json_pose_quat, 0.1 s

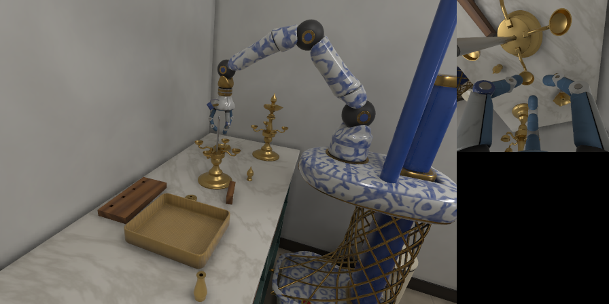R 577 39 215, 1 -2 -100, 67 -74 2, 39, tips 0 -28 146, 24 14 146, -24 14 146. Base. Camera 203 1038 555, 30 -87 -39, -93 -35 7
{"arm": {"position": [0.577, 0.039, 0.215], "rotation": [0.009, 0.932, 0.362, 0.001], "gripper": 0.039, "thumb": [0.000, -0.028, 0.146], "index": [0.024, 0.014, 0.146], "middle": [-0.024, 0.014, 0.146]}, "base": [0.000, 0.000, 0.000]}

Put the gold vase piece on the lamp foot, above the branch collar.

{"arm": {"position": [0.557, 0.044, 0.231], "rotation": [0.005, 0.919, 0.394, 0.029], "gripper": 0.032, "thumb": [0.000, -0.023, 0.145], "index": [0.019, 0.011, 0.145], "middle": [-0.019, 0.011, 0.144]}}
